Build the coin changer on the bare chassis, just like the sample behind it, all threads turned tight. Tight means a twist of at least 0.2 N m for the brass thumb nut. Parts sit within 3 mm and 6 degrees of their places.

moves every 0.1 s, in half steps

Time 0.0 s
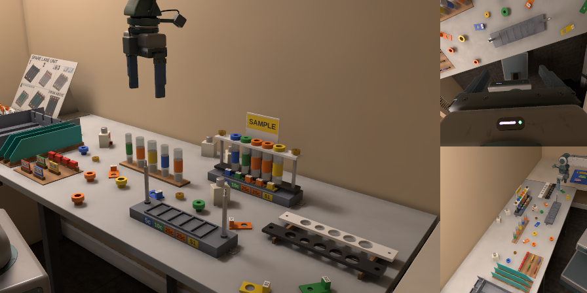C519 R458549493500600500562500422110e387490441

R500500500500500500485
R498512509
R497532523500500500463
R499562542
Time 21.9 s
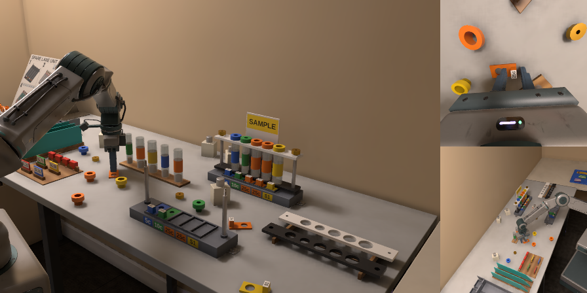C519 R411639593500600500479500598029e415545513

R500498500500500500478
hold
hold
hold
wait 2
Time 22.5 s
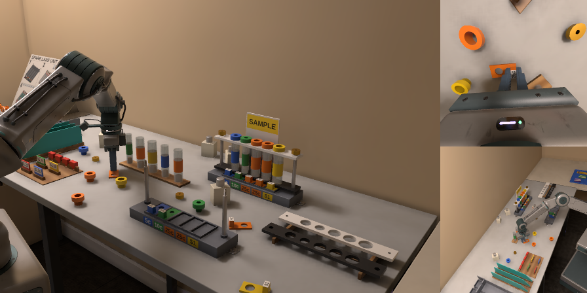C519 R411639593500600500479500598011e415545513

R501480498500502500500
R502454494500504500500
R507418488500512500500
R510390483500520500500
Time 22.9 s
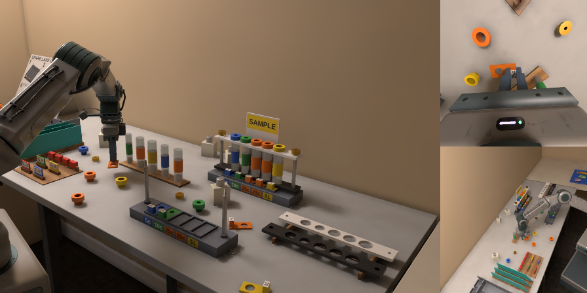C519 R412626592500600500486500599011e415539510

R513378480500524500500
R513378477498526499500
R515380474497530500500
R520384467499536502500
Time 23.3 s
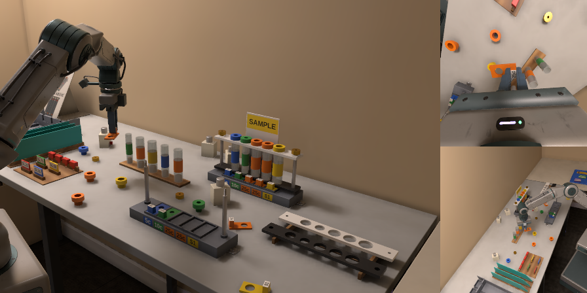C519 R415600586500600500507500600011e412526501

R528394456500550500500
R534408445500562500500
R536430439499568502500
R539450439497570500500
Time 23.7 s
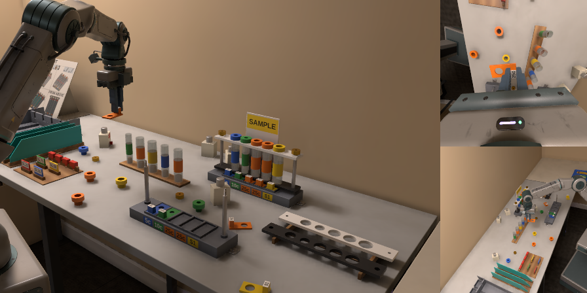C519 R422582575500600501551500586011e410513489

R539466439497572500500
R537476438500572500500
R537486438500570500500
R537492438499570502500
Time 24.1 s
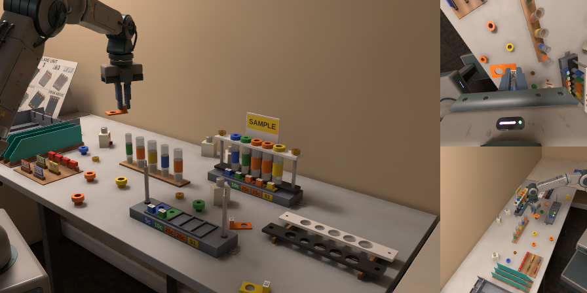C519 R430577561500600501588500547011e408505478

R538496441497572500500
R539498439498572499500
R537500438500572500500
R538500436500572500500
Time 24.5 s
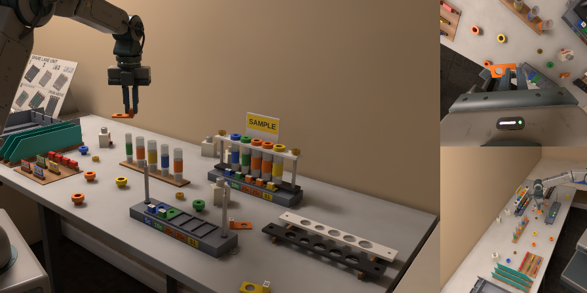C519 R438577548500600501600500495011e405500470

R540500437499570502500
R539500439499570502500
R537500438498572499500
R536500439498572499500
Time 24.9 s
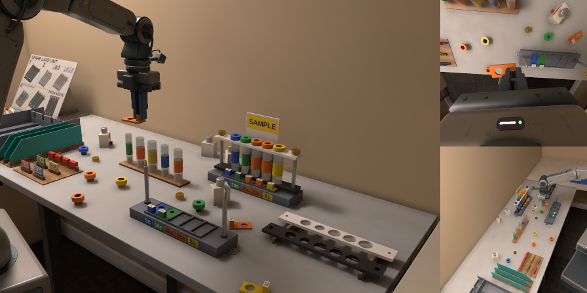C519 R447577535500600500583500444011e402497463

R536500439500570500500
R539502439500570500500
R537504438500572500500
R537510438500572500500
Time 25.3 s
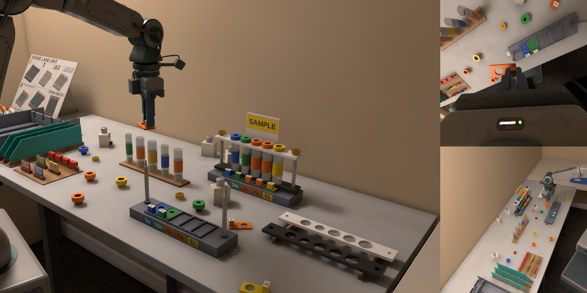C519 R455578521500600501543501410011e400495458

R539516439500570500500
R539524439499570502500
R537538438498572499500
R537552438498572499500
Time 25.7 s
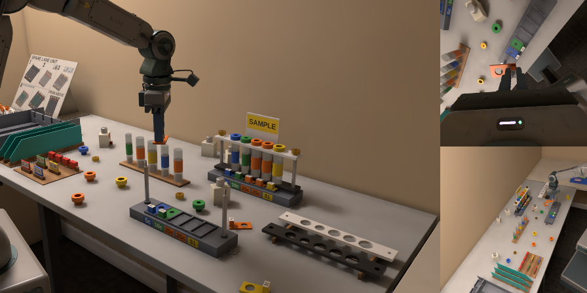C519 R463585508501600500490500400011e400494455

R535574441500566500500
R531594449500560500500
R525610461500548500500
R519616469500536500500e552526527
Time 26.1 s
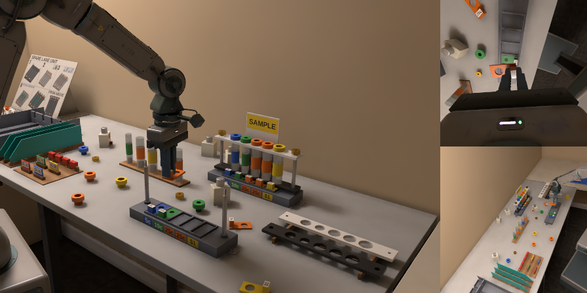C519 R469606498500600500451500413011e407497458

R515618474500530500500e558532529
R514614475501526498500
R509584484501516498500
R503550492500508500500
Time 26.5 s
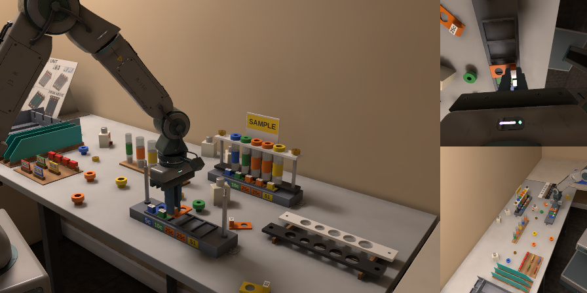C519 R472627494500600500438500422011e419504465

R500520497
R500506500
hold
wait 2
R500502500
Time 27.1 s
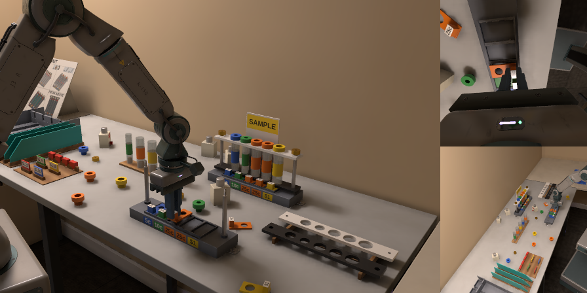C519 R472629494500600500437500422011e420505466

R498504499
R498506499
R500506500
R500506500
